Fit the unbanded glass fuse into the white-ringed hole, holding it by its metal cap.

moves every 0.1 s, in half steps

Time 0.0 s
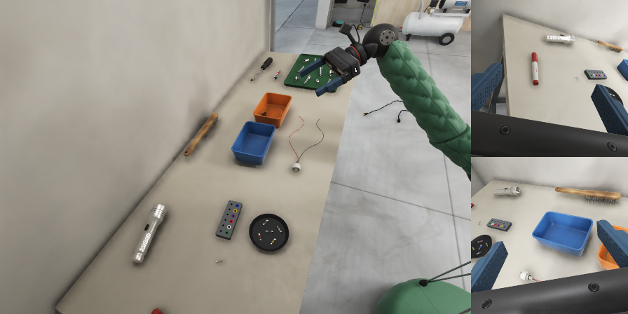C548 R542597409411541481480502598110e671646355 L483613226437530572569478569110e618646243

R503498499500500500460 L503496499
R495502485515494502460
R481508465536484506460
R469514444564472510460
R459520424587462515462
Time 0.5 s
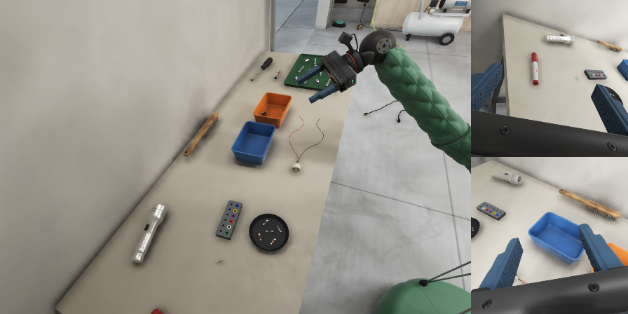C548 R536599401411543482467469589060e675647358 L483613226437530572569478569110e618646243

R456522415599456518500
R452524410603452515500
R451524407603450515500
R451524407601450514500e503468595
R450524405601450514500e488460598
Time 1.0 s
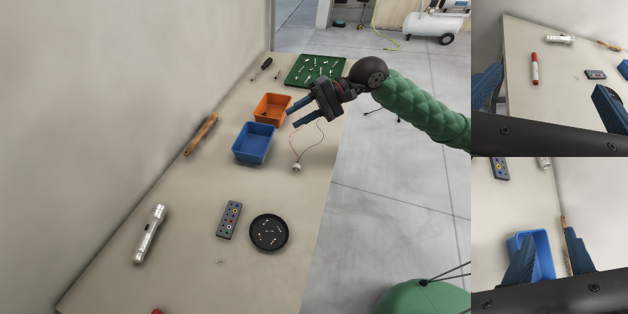C548 R523606377412546485453413510036e682642378 L483613226437530572569478569110e618646243

R451524407601450514500
R450526405604446514500
R450526405605446512500
R449526406603446511500
R451526407603444511500
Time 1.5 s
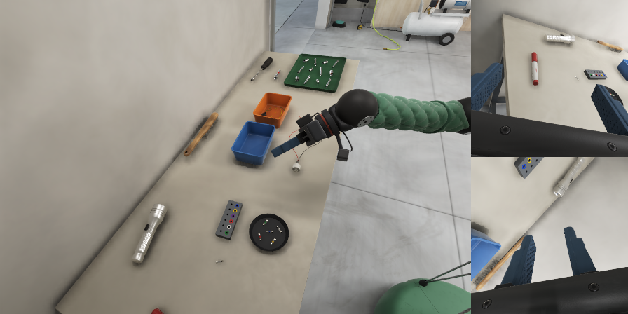C548 R510614353413549488480444420036e671630399 L483613226437530572569478569110e618646243

R452526413602444510500
R456524418602444510500e402422558
R459524424600444509500e399416551
R461524430600444509500e398414541
R463524433598442508500
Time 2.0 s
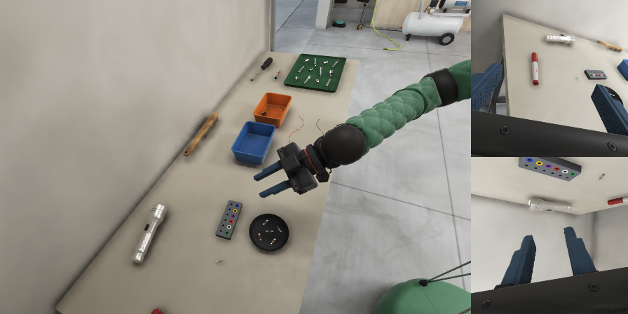C548 R498622332414551490529531409036e648611412 L483613226437530572569478569110e618646243

R466524437596442507500
R466524440598440508500
R470526445596442507500
R472524453596442507500e397394501
R474522454598440508500e395388493
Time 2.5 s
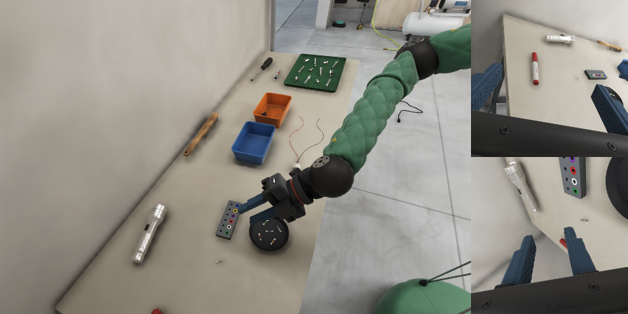C548 R489629318415553491553584490036e622587415 L483613226437530572568478569110e618646243

R475522459596440507500e398386483
R479524462597440505500
R480520464597440505500
R481522465597438505500
R482522473590442505500e413390438
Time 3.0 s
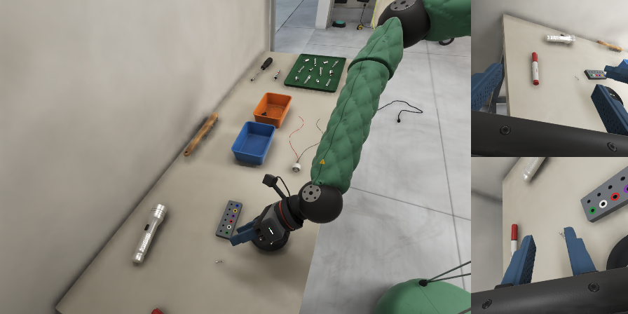C548 R483636308416554493527552581036e598558408 L483613226437530572569478569110e618646243

R482522475581448505500
R486520477569456502500
R489520479556466501500
R490516482539474500500
R492516486526482499500
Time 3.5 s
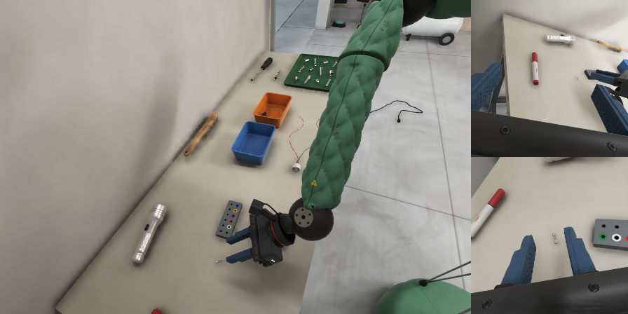C548 R478642303417556493494504600036e583539392 L483613226437530572569478569110e618646243

R495508492514492499500
hold
hold
hold
hold
hold
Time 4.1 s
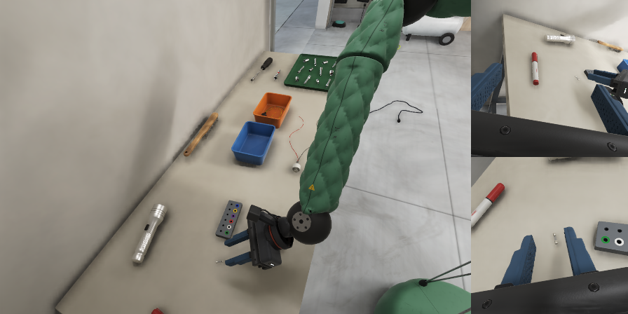C548 R478643302417556494493500600036e581537389 L483613226437530572569478569110e618646243

R506496501
hold
hold
hold
R490518501500498500483
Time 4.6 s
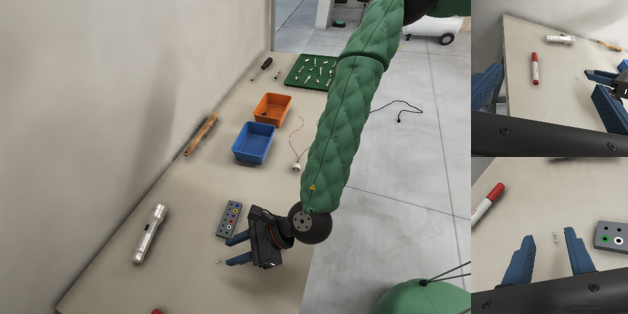C548 R478643302417556494493500600036e581537389 L483613226437530572569478569110e618646243

R480540502500496500500
R477550503
R480540502499498502500
R488528500
R493518500
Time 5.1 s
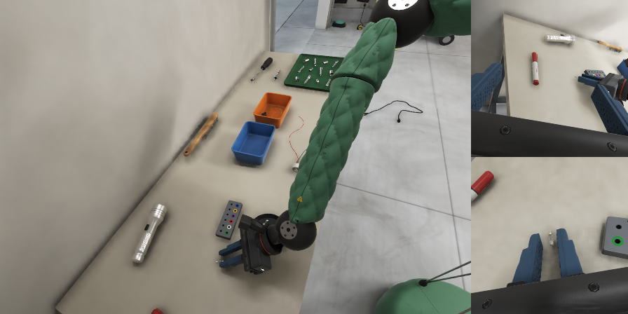C548 R472655302417556492490500600019e581546385 L483613226437530572569478569110e618646243

R497508501
R500506500
hold
hold
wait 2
R502498501500500500497
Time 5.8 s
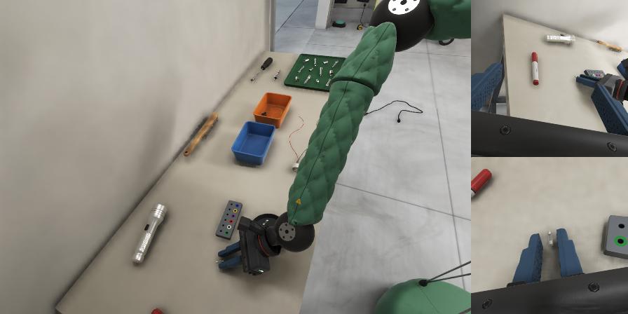C548 R472656302417556492490500600019e581548384 L483613226437530572569478569110e618646243

hold
hold
R502496501500498500497
hold
R502496501500500500497
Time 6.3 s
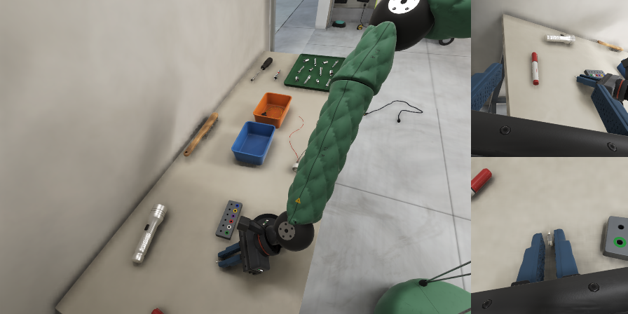C548 R472656302418556491490500599013e581548384 L483613226437530572569478569110e618646243

hold
R503496499500500500497
hold
R502496501500500500497
hold
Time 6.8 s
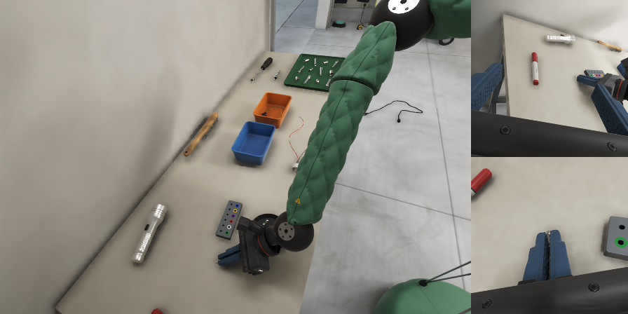C548 R471656302418556492490500599004e581547384 L483613226437530572569478569110e618646243

hold
R504498500
hold
R503496502500500500508
hold
hold
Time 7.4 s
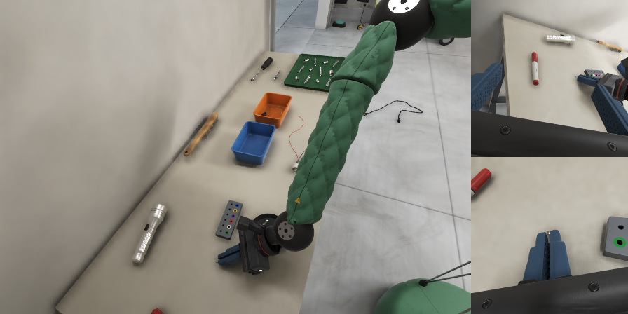C548 R472656302418556492490500599004e581547384 L483613226437530572569478569110e618646243

R503498499
hold
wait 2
R503486502496506500490e495498490
R503476502492512498500e495492492
R503468502487520494500
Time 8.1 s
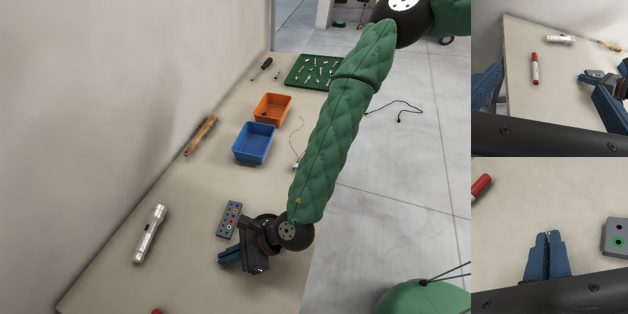C548 R472654302418556493494503600004e581546384 L483613226437530572569478569110e618646243

R505470503482528491500
R504470505480532490500
R503472507480532490500
R505474508481532489500
R506476509480532490500
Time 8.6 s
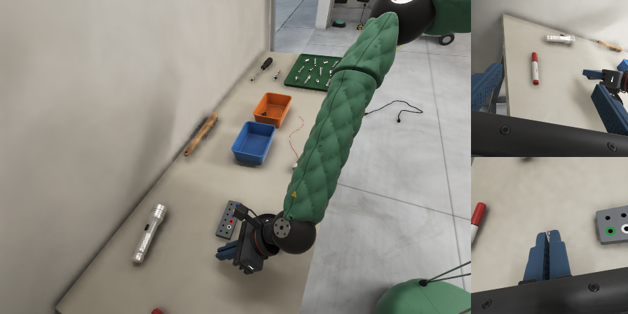C548 R472647303423564505522519596004e581545385 L483613226437530572569478569110e618646243

R506476509480532490500
R505480510480530490500
R505480510480530490500
R507484511480532490500e500510493
R507486511480532490500
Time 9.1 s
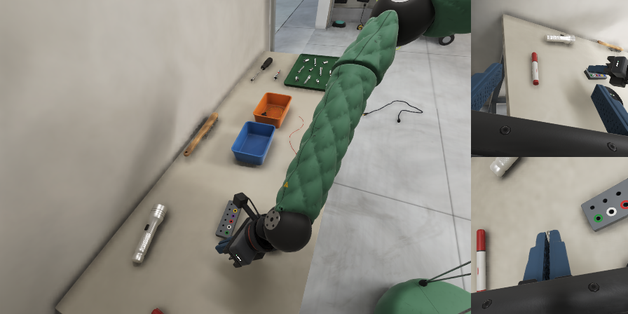C548 R473643306432572513550532581004e582546386 L483613226437530572569478569110e618646243

R506484513480532490500
R505488515480532490500
R507488516480532490500
R507490516480530490500
R507490516480530490500
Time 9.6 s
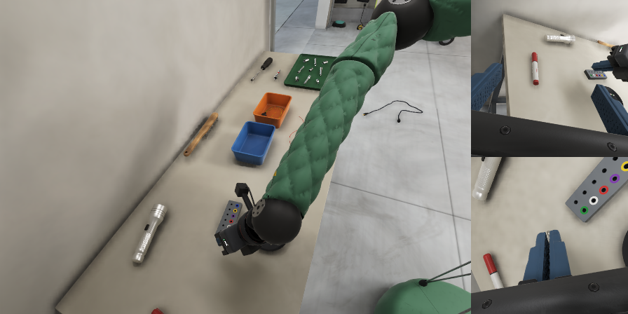C548 R474640309443580517573539556004e583549388 L483613226437530572569478569110e618646243

R507492516480532490500
R507492516480532490500
R506494518480530490500e500516493
R507494516480530490500
R507494516480532490500
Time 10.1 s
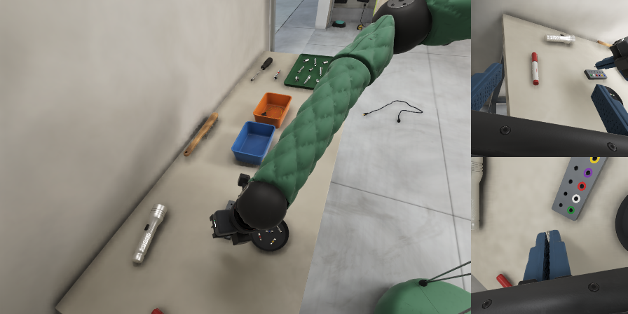C548 R475639313456588517588539526004e585552390 L483613226437530572569478569110e618646243

R509498517480532490500
R506498518480530490500
R506498518480530490500
R506498518480532490500
R506500518480532490500
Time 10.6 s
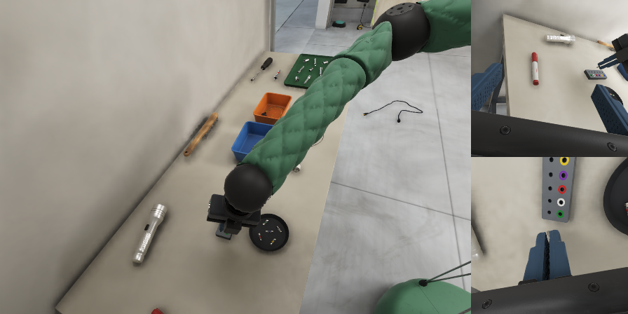C548 R476640318468594511594532493004e588557391 L483613226437530572569478569110e618646243

R505500515480532490500
R506500513480530490500
R507500516480532490500e504520493
R505500515480530490500e504518493
R505502515480530490500e505522491
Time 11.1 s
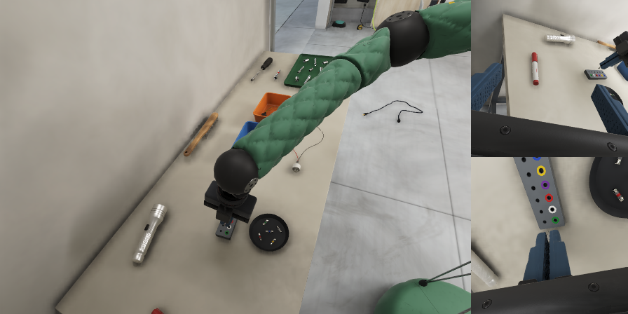C548 R476640321479598501590520461004e590562393 L483613226437530572569478569110e618646243

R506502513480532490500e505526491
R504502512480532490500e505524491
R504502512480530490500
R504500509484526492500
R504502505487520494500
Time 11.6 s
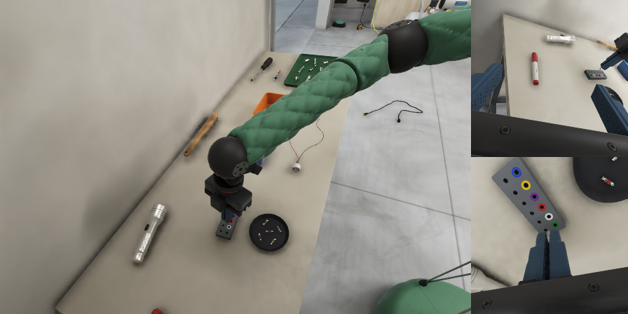C548 R477642324487598489577503436004e593567394 L483613226437530572569478569110e618646243

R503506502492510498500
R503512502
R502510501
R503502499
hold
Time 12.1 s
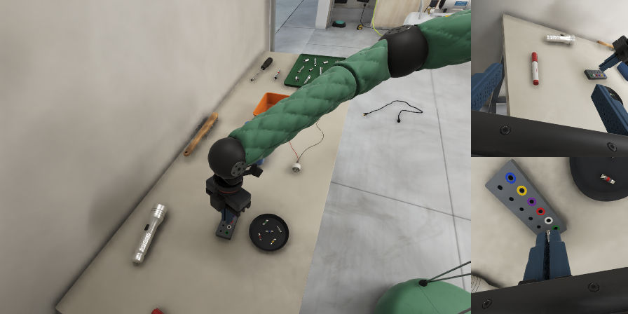C548 R477645324487598486574500433004e594569393 L483613226437530572569478569110e618646243

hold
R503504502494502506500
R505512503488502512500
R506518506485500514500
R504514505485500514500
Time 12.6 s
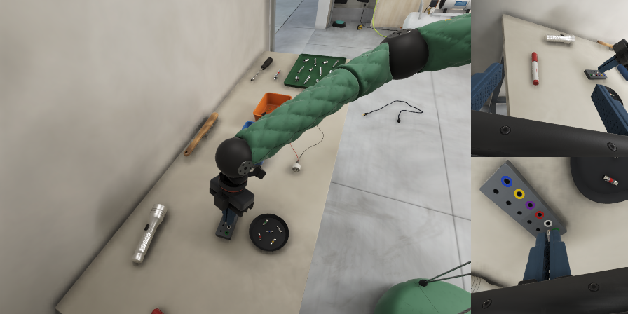C548 R477647325481596479574500432004e598573397 L483613226437530572569478569110e618646243

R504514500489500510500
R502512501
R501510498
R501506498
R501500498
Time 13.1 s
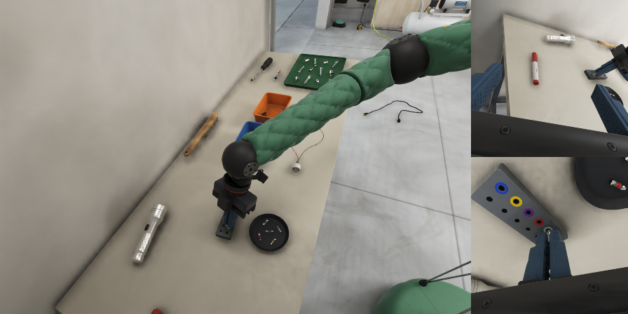C548 R477651325477594475574500432004e600577397 L483613226437530572569478569110e618646243

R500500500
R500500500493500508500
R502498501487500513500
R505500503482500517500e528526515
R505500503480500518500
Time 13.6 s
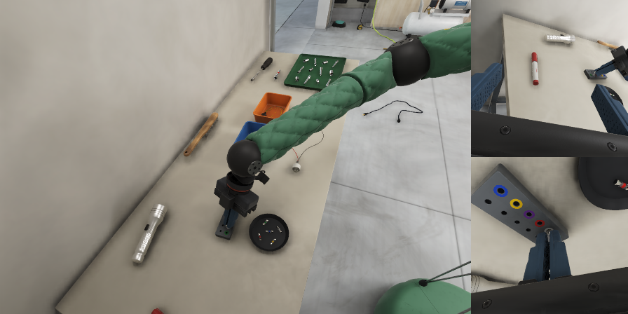C548 R477652325470590468573500432004e604580400 L483613226437530572569478569110e618646243

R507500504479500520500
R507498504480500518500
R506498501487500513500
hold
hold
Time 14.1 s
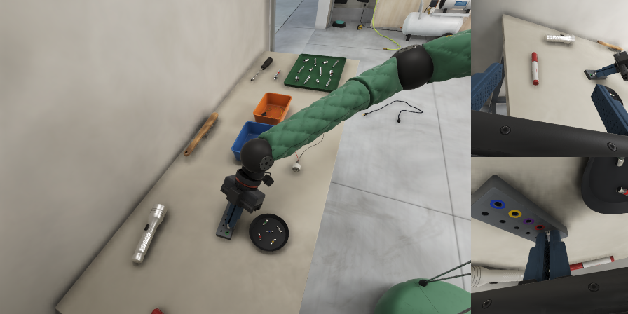C548 R478652325460581457574500432004e612587404 L483613226437530572569478569110e618646243

L503498499
R502496501
R503498502496500502500
R503500502495500504500 L503494502
hold
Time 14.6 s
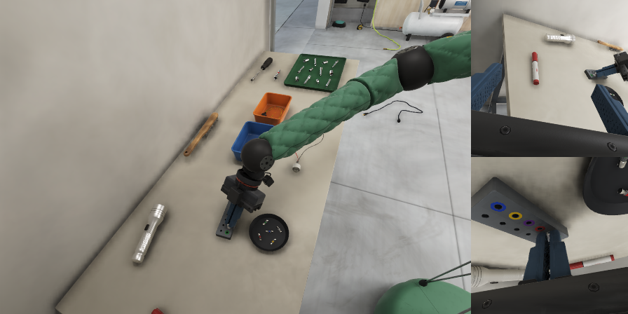C548 R478653325459579455573500432004e613588405 L483613226437530572569478569110e618646243

R504498500
L502498501
hold
R503498499500500500518
hold
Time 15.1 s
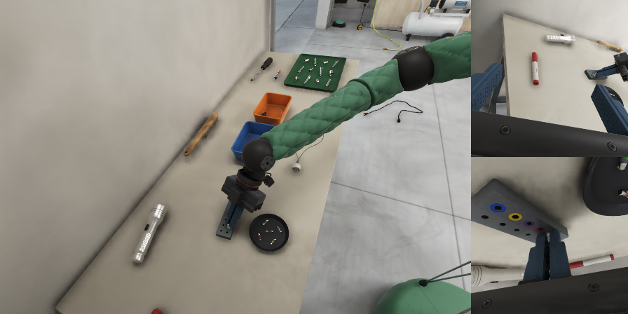C548 R478653325458579455573500432004e613588405 L483613226437530572569478569110e618646243

hold
hold
R503494502
R503484502
R503470502
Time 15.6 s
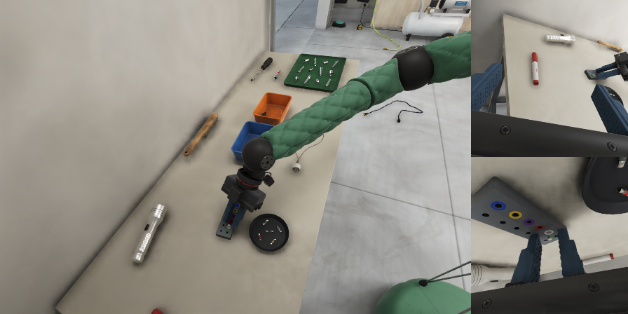C548 R478651325458579455573500432022e613588405 L483613226437530572569478569110e618646243

R511446509
R519428519
R529424529e512470538
R534432532e516472540
R531446533e517480534
